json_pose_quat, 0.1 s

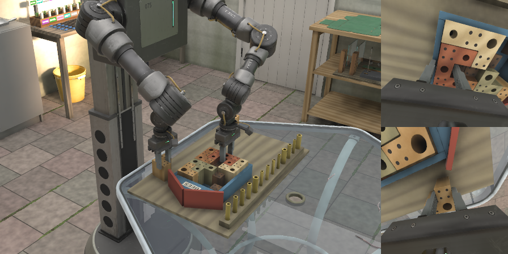R 228 -116 798, 0 0 -100, -18 -98 0, 35. L 403 58 806, 0 0 -100, -3 -100 0, 44. Base. Camera 1184 -1312 1772, -50 72 -47, 82 57 1
{"right": {"position": [0.228, -0.116, 0.798], "rotation": [0.002, -0.996, 0.088, 0.000], "gripper": 0.035}, "left": {"position": [0.403, 0.058, 0.806], "rotation": [0.002, 1.000, -0.016, -0.001], "gripper": 0.044}, "base": [0.000, 0.000, 0.000]}

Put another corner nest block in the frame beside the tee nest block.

{"right": {"position": [0.228, -0.116, 0.801], "gripper": 0.000}, "left": {"position": [0.403, 0.058, 0.809], "rotation": [0.002, 1.000, -0.015, -0.001]}}
